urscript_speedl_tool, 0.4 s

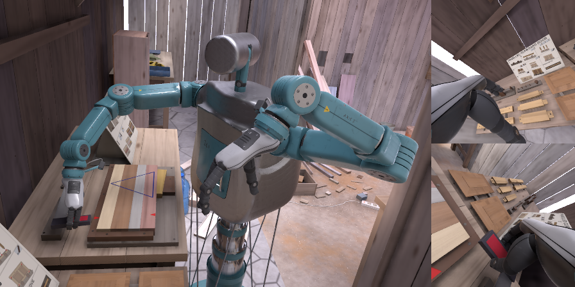R -385 691 861, -17 98 6, 30 10 -95, 30, tips 16 23 124, 19 68 125, 4 68 125. L 59 343 530, 0 100 0, 84 0 54, 96, tips 15 12 123, 21 -106 124, 4 -106 125. Base. Camera 788, 4 41 91, 100 -9 0

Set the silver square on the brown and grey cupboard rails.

speedl(in_tool([0.210, -0.073, -0.034, -0.14, -0.09, -0.98]), a=5) # right
rq_move(215) # right
set_thumb([0.000, 0.000, 0.000]) # right
set_index([0.000, 0.000, 0.000]) # right
set_middle([0.000, 0.000, 0.000]) # right
speedl(in_tool([0.000, 0.000, 0.000, 0.00, 0.00, 0.00]), a=5) # left
rq_move(0) # left
set_thumb([0.000, 0.000, 0.000]) # left
set_index([0.000, 0.000, 0.000]) # left
set_middle([0.000, 0.000, 0.000]) # left
set_base([0.000, 0.000, 0.000])
